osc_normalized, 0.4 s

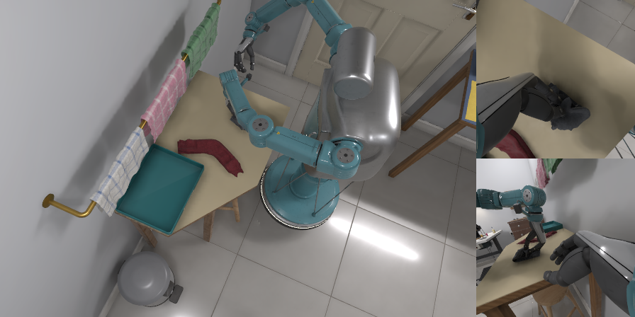R 436 -284 879, -42 72 -55, 80 58 16, 26, tips 15 26 124, 21 67 125, 4 67 125. L 422 -60 836, -68 40 -62, -53 31 78, 1, tips 15 -36 125, 22 -53 126, 4 -52 126. Base. Camera 464 762 2213, -3 -41 -91, -99 -14 10

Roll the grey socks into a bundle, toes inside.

[0.000, 0.000, 0.000, 0.000, 0.000, 0.000, 0.45, 0.000, 0.000, 0.000, 0.000, 0.000, 0.000, 0.000, 0.000, 0.000, 0.023, -0.014, -0.010, -0.140, -0.238, -0.004, 0.18, -0.004, 0.153, 0.011, -0.001, -0.140, 0.008, 0.000, -0.115, 0.003, 0.000, 0.000, 0.000]
